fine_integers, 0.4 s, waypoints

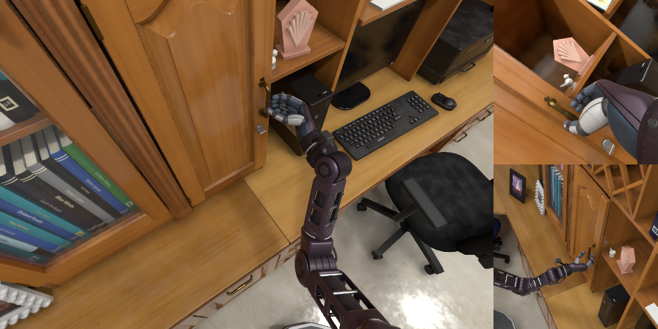R 340 -648 404, 98 -17 14, -17 -99 0, 25, tips 12 21 104, 18 58 105, 4 58 105, -10 59 102, -24 60 92. Camera 295 -199 873, 13 -50 -86, -98 -21 -3
34028,-64829,40424,19804,-1688,22689,2462,1231,2073,10445,1768,5812,10538,369,5777,10530,-1047,5872,10237,-2362,5969,9218

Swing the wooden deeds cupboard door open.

35729,-65177,40805,19789,-1736,22648,957,1237,2844,10445,1766,4937,10539,310,4919,10536,-1047,4867,10238,-2268,4999,9220
